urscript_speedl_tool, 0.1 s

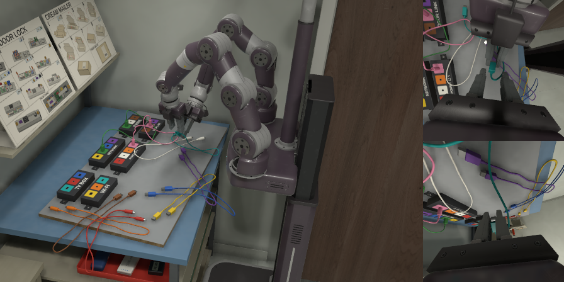R -70 940 1633, -36 74 -57, 85 2 -52, 15. L -86 888 1601, 16 95 26, 86 -1 -52, 34. Base. Camera 1074, 3 51 86, 100 -6 0

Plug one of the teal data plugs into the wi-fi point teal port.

speedl(in_tool([0.000, 0.000, 0.000, 0.00, 0.00, 0.00]), a=5) # right
rq_move(241) # right
speedl(in_tool([-0.013, -0.013, 0.067, -0.01, -0.12, 0.13]), a=5) # left
rq_move(175) # left
set_base([0.000, 0.000, 0.00])
